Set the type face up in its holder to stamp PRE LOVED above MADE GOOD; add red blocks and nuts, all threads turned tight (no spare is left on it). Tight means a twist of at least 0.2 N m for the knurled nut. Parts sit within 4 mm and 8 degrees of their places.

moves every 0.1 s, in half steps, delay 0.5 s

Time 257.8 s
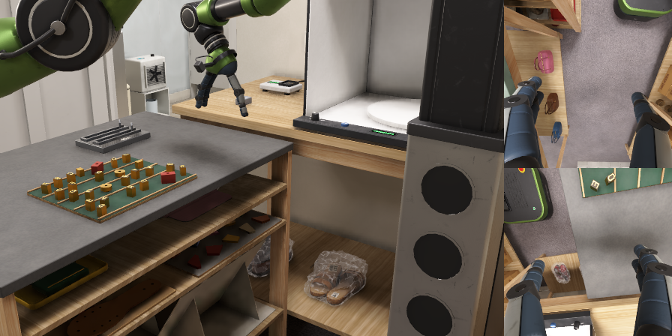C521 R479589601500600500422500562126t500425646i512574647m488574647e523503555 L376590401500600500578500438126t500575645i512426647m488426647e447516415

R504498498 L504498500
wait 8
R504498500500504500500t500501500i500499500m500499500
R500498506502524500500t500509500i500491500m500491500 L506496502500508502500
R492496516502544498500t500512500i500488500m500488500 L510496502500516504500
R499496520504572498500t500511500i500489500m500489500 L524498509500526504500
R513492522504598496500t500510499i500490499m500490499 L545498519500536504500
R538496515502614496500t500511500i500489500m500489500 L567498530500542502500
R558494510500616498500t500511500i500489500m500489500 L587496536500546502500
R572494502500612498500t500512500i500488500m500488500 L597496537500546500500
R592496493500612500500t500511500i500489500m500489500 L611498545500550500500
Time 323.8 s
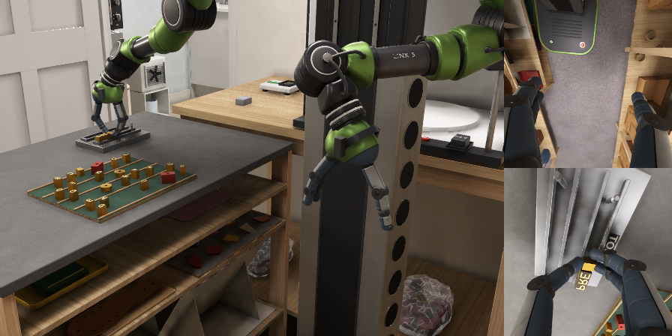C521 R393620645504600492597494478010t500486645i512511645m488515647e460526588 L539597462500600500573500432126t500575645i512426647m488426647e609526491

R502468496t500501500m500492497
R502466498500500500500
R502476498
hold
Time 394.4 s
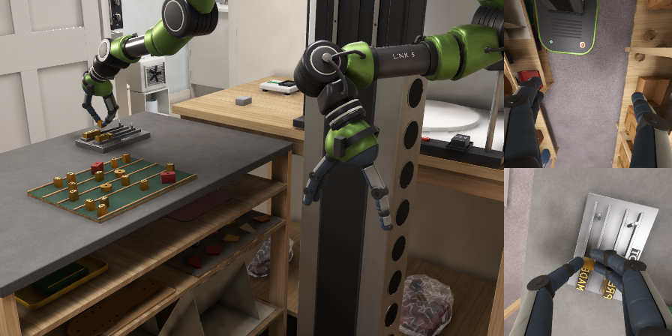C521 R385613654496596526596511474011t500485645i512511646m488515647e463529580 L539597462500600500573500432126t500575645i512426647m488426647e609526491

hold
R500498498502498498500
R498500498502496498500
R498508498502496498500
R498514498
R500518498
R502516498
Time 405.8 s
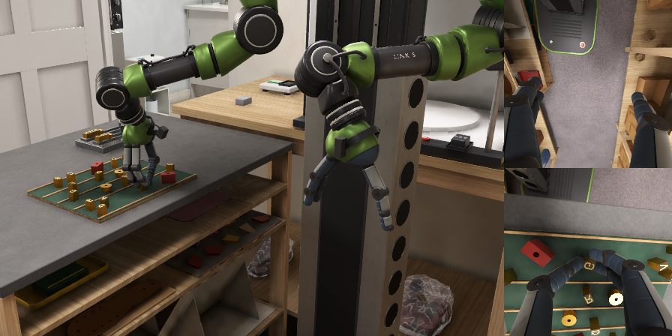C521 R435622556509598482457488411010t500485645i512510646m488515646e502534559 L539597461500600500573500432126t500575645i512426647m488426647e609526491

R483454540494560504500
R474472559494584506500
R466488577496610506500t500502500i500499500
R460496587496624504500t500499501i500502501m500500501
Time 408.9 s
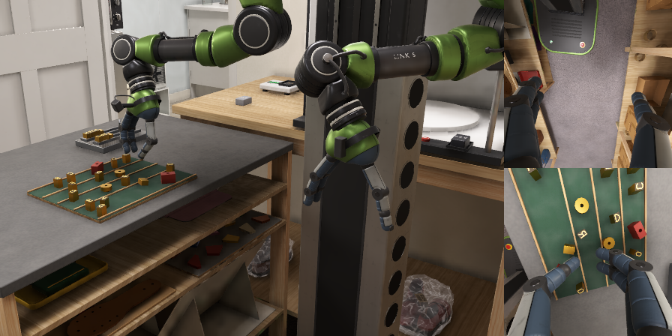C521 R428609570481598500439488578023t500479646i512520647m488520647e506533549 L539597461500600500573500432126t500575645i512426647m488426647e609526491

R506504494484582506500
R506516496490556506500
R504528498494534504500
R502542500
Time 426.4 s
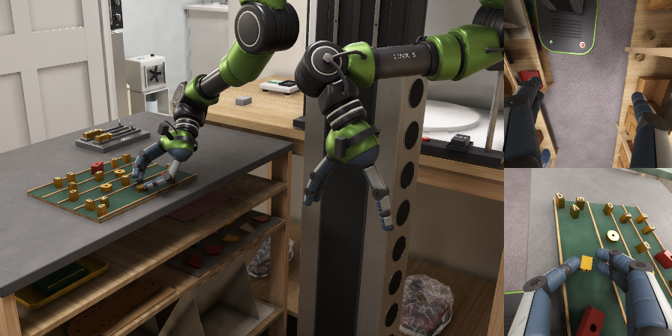C521 R435623555432563461433468567022t500480646i512519646m488520647e506531536 L539597461500600500573500432126t500575645i512426647m488426647e609526491

Rt500505498i500497499m500495498
hold
Ri500497499m500494498
Rt500502500i500499500m500495499
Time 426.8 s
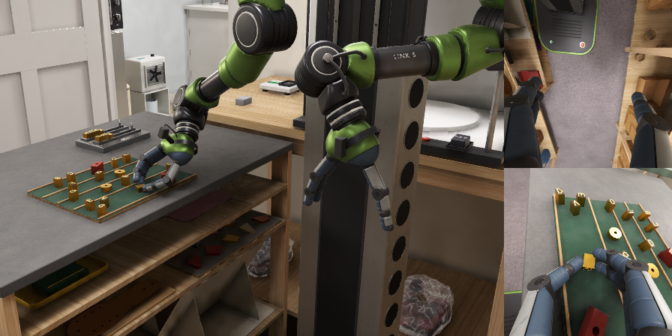C521 R435624555432563461433468567012t500486646i512514647m488516647e505532537 L539597461500600500573500432126t500575645i512426647m488426647e609526491

hold
Rt500502499
R500494500504500494500
R498484498512502484500
R498468498517506476500
R496452496519510473500
R496448494519518467500
R492456490519526461500
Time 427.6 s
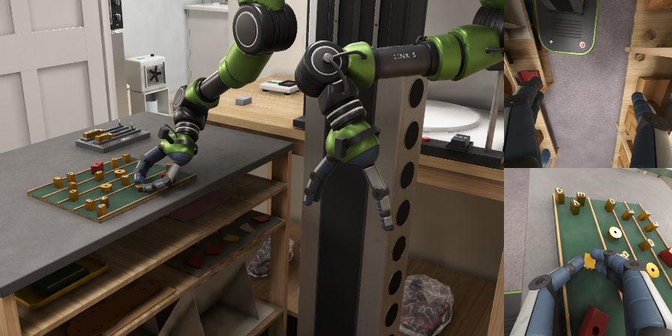C521 R435625555432563461433468567011t500486645i512512646m488516647e505532537 L539597461500600500573500432126t500575645i512426647m488426647e609526491

R488472488519532447500
R484484486518536433500t500504499m500495498
R480492485516542418500i500499500
R478498483511548402500t500505498i500498499m500494497
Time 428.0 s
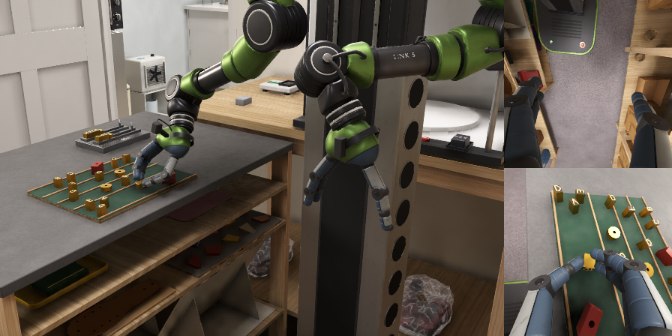C521 R434619555440575470431471566011t500486645i512512646m488515647e514529537 L539597461500600500573500432126t500575645i512426647m488426647e609526491

R476500483505554396500
R478500485501560398500
R482500486500558414500m500493498
R490502488498552436500t500504499
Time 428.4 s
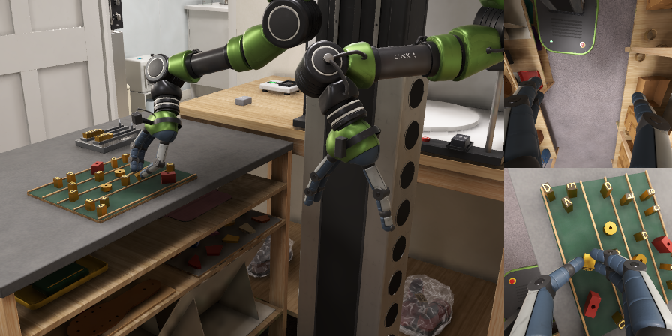C521 R433615553464592489437485576011t500486645i512512646m488515647e516531548 L539597461500600500573500432126t500575645i512426647m488426647e609526491

R496510490501542460500
R500522494503528480500t500502499i500501500m500494498
R502532496506516492500t500502500
R502536498508506496500i500501501
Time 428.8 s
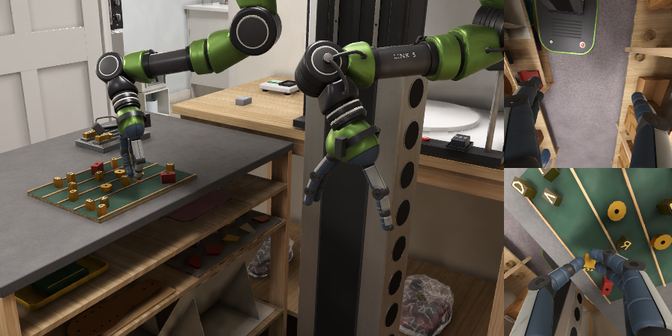C521 R430616551519598495463512592009t500487645i512510645m488516647e491535557 L539597461500600500573500432126t500575645i512426647m488426647e609526491

R500532500510502498500
R498524500510498498500t500503499m500495499
R500514500508498498500
hold
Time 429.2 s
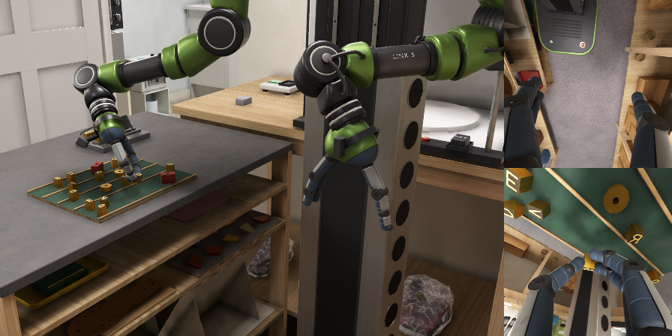C521 R430618549540591489489517598010t500486645i512510645m488515647e483535558 L539597461500600500573500432126t500575645i512426647m488426647e609526491

hold
hold
Rt500502499m500497499
Rt500499500m500499500
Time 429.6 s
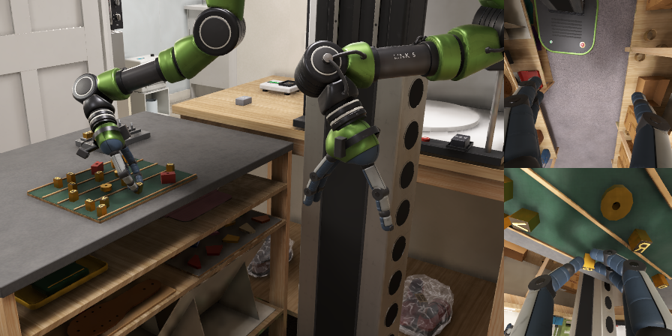C521 R430623549542591494490511599011t500486646i512511646m488515647e480535558 L539597461500600500573500432126t500575645i512426647m488426647e609526491

Rt500498500i500502500m500502500
Rt500497500i500503500m500503500
Rt500496500i500505500m500504500
Rt500493500i500508500m500507500
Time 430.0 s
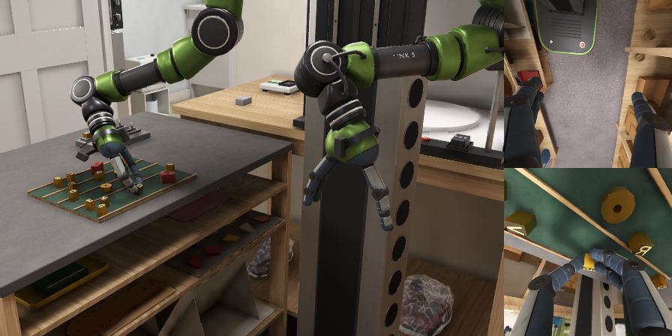C521 R430623549542591495490510599010t500486646i512511646m488515647e480535558 L539597461500600500573500432126t500575645i512426647m488426647e609526491

Rm500504500
Ri500505501
hold
Ri500502500m500500499
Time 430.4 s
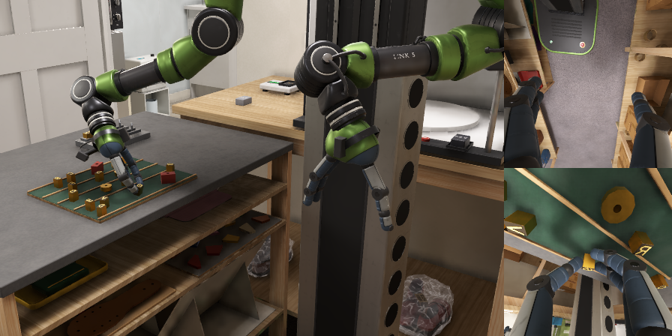C521 R430623549542591495490510599016t500482646i512514646m488518647e480535558 L539597461500600500573500432126t500575645i512426647m488426647e609526491

hold
hold
hold
R502490500t500503499i500498500m500498500
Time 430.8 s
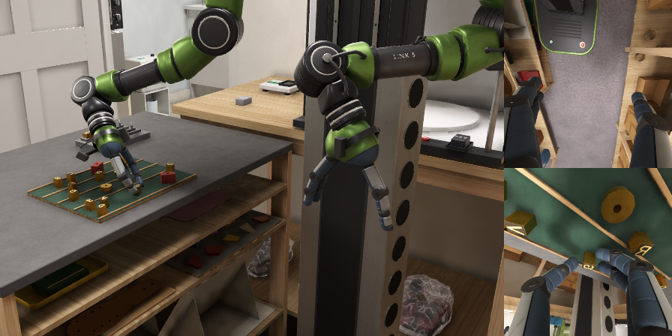C521 R430623549542591495490510599028t500477646i512522646m488522646e480535558 L539597461500600500573500432126t500575645i512426647m488426647e609526491

R502478500t500505498
R502464500502500502500t500503500
R502458500502498510500t500504499i500497499m500497499
R504468500509496536500t500499501i500501500m500501500
R508482500514494562500i500500501m500500501
R510494500516492570500i500500501m500500501
R508500502514494560500
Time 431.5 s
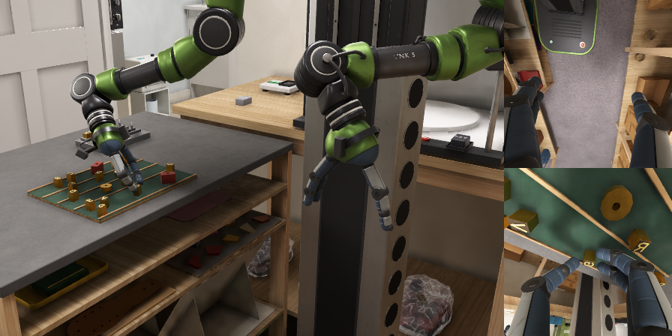C521 R430620549541591495490510599022t500480645i512520646m488520646e482535558 L539597461500600500573500432126t500575645i512426647m488426647e609526491

R504504502509496538500
hold
hold
R498504500
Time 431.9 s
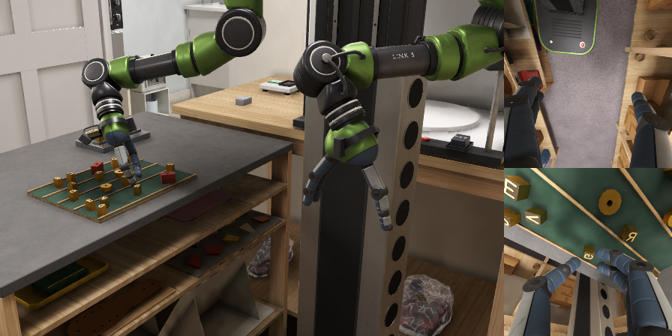C521 R430617549516599502485500599023t500480646i512520647m488520647e500535556 L539597461500600500573500432126t500575645i512426647m488426647e609526491

hold
hold
hold
hold
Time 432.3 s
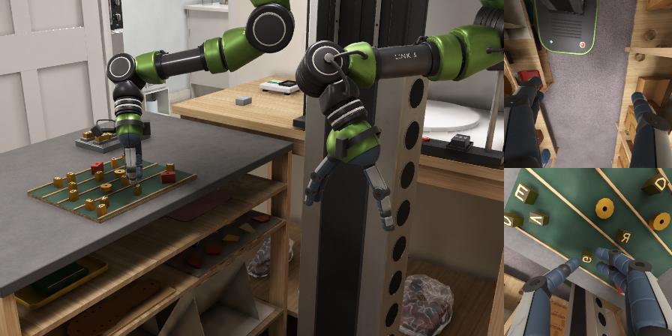C521 R430618549499600506484494599022t500480646i512519647m488519647e508533555 L539597461500600500573500432126t500575645i512426647m488426647e609526491

hold
hold
R502504502500498500500
R504508502
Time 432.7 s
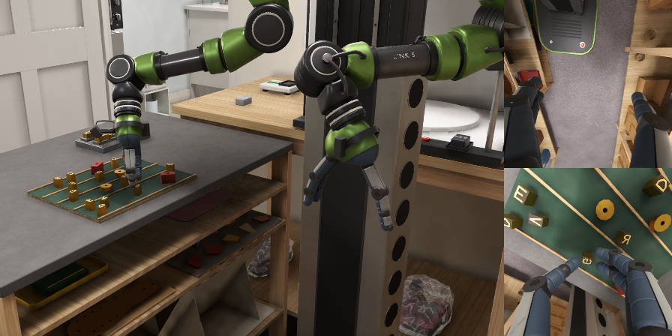C521 R430618549499600506484494599022t500480646i512519647m488519647e508533555 L539597461500600500573500432126t500575645i512426647m488426647e609526491

R506518502
R504524500t500504500i500495500m500495500
R502524500t500505500
R500518500t500505500i500494500m500494500
R500510500t500501499i500498499m500498499
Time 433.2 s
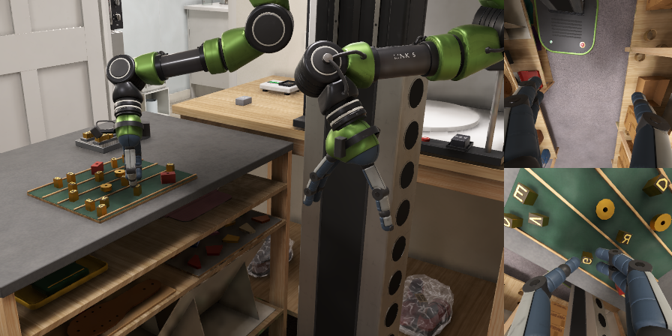C521 R430618549499600506483494598022t500480646i512519647m488519647e508533555 L539597461500600500573500432126t500575645i512426647m488426647e609526491

Rt500504499i500497499m500497499
hold
Rt500504499i500498499m500496499
hold
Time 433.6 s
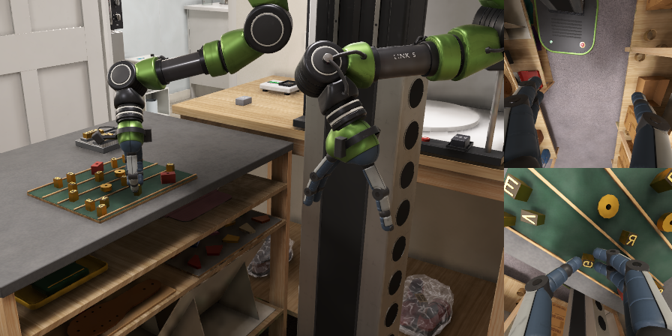C521 R430622549499600506483494598014t500484646i512515647m488515647e507533555 L539597461500600500573500432126t500575645i512426647m488426647e609526491

Ri500498500m500495499
Rt500503499i500499500
hold
R500496502
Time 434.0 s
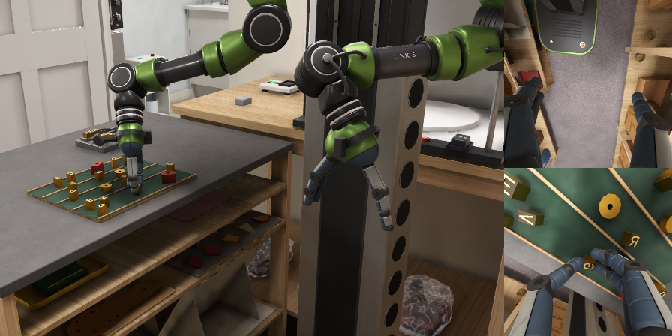C521 R430623549499600506483494598011t500485645i512512646m488515647e507534555 L539597461500600500573500432126t500575645i512426647m488426647e609526491

R500486502
R500470502
R500452502
R498442510500506500500
R493436524498512500500
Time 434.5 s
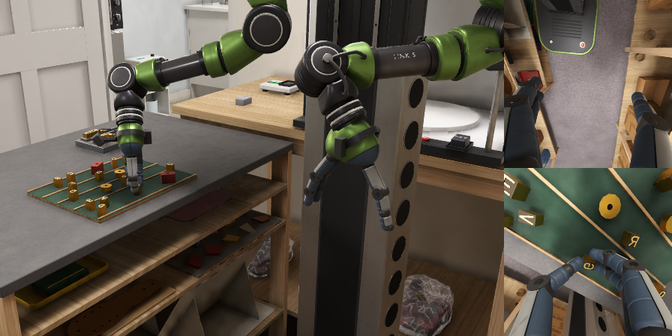C521 R430622549499600506483494598010t500485645i512511646m488515647e507534555 L539597461500600500573500432126t500575645i512426647m488426647e609526491

R481446547498524502500
R470462573496538502500
R459480601494552502500
R451492625492566502500
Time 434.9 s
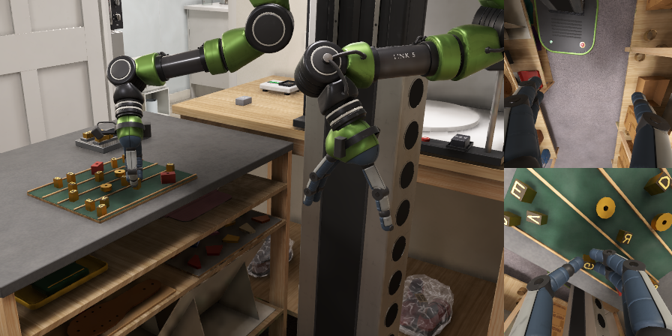C521 R430616549499600506484494598010t500485645i512511646m488515647e509533555 L539597461500600500573500432126t500575645i512426647m488426647e609526491

R446498642492574504500
R442500650494578506500
R442500652496578506500
R442500652496578508500
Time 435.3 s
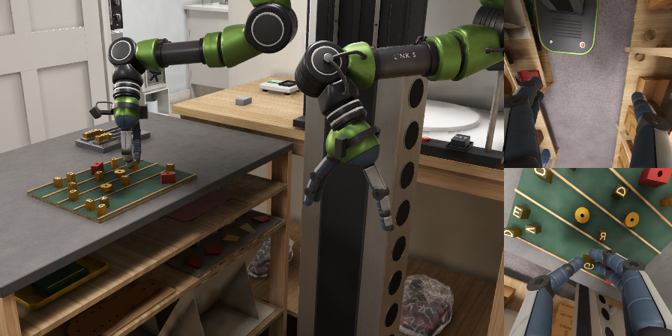C521 R426609560499600504503496600010t500485645i512511646m488515647e507533551 L539597461500600500573500432126t500575645i512426647m488426647e609526491

R442500654496580508500
R442498652496580510500i500499500m500494498
R442498652498580510500
R442498650500580510500
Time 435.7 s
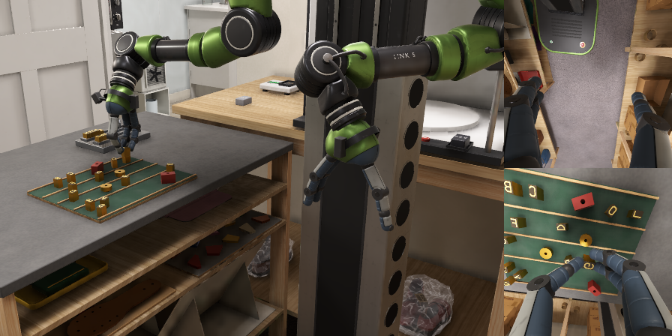C521 R415609587497600499550502586010t500485645i512511646m488515647e495535552 L539597461500600500573500432126t500575645i512426647m488426647e609526491

R440500650500580510500
R440498650502580510500
R442498648504578510500
R444498640504576510500
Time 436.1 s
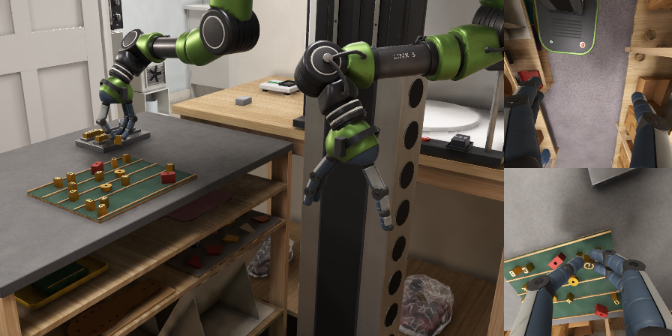C521 R406609609492600499580507559010t500485645i512510646m488514647e484535561 L539597461500600500573500432126t500575645i512426647m488426647e609526491

R449498623504568508500
R457500603504556506500
R468506575504540506500
R479518547504526504500
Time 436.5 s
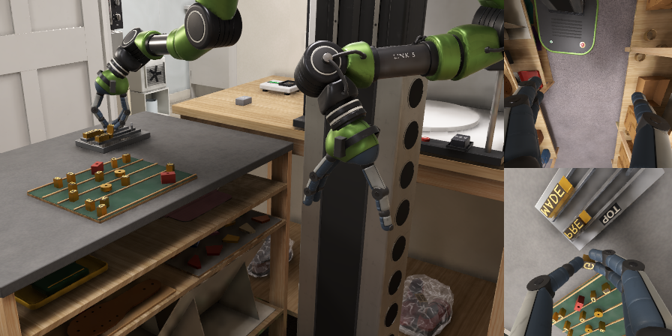C521 R396609635487599504598512517010t500485645i512510646m488514647e475533573 L539597461500600500573500432126t500575645i512426647m488426647e609526491

R489524522504514502500
R494522508
R498514502
hold
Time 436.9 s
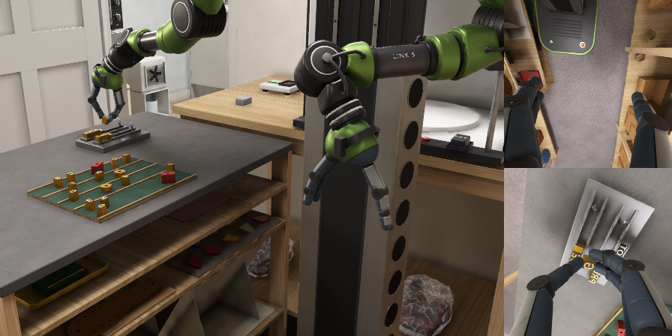C521 R388609654486599510597515483010t500485645i512510646m488514647e466529583 L539597462500600500573500432126t500575645i512426647m488426647e609526491

R502502498
hold
hold
hold
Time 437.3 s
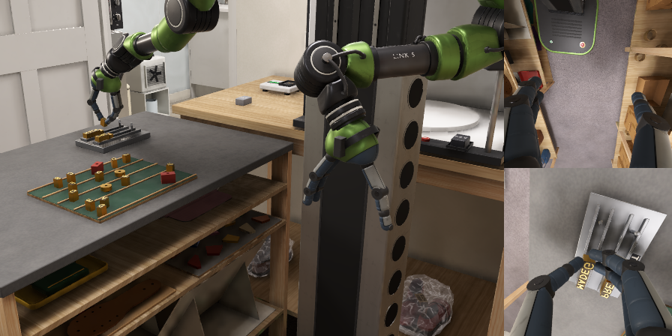C521 R387613658486598512596516477010t500485645i512510646m488514647e463528586 L539597462500600500573500432126t500575645i512426647m488426647e609526491

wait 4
R502496498
hold
hold
hold
R502496500498500498500
R502496500494500494500
R502504500
